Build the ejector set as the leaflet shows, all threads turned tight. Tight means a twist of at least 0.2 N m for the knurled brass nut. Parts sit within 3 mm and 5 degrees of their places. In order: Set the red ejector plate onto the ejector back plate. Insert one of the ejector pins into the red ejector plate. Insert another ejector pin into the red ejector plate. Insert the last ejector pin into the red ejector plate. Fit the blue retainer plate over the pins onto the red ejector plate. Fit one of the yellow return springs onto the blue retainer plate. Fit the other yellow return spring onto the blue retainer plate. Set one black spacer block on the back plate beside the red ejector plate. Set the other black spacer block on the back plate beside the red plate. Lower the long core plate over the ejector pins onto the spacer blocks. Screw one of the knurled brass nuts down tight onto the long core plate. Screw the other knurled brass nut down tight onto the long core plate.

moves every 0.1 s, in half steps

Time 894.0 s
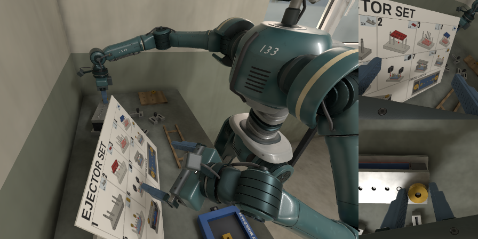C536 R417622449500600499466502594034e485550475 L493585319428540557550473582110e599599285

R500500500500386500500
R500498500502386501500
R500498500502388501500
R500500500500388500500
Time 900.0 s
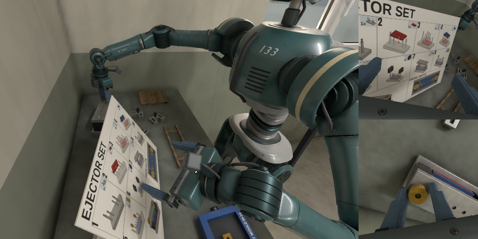C536 R417622449500600499579499439034e485548474 L493585319428540557550473582110e599599284

R500500500500392500500
R500500500500386500500
R500500500500386500500
R500502500500388500500
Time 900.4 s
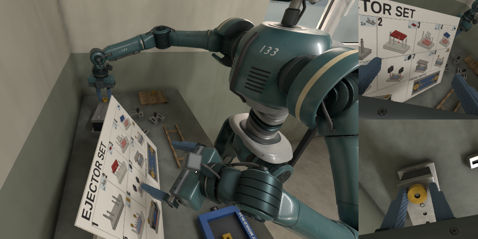C536 R417623449500600499599500516034e485549475 L493585319428540557550473582110e599599284

R500500500500386500500
R500500500500386500500
R500500500502386501500
R500500500502386501500
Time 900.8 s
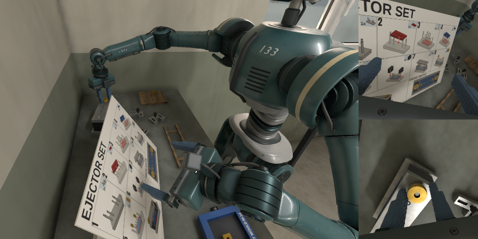C536 R417623450500600499563501577034e485549475 L493585319428540557550473582110e599599284

R500500500500388500500e498494499
R500500500500388500500
R498498499500386500500
R500500500500386500500
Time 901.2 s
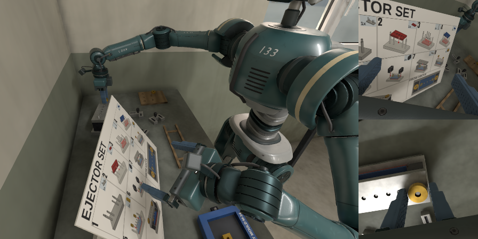C536 R417622449500600498487502599034e485549475 L493585319428540557550473582110e598600284

R500500500500386500500
R500500500502386501500
R500500500502386501500
R500500500500386500500
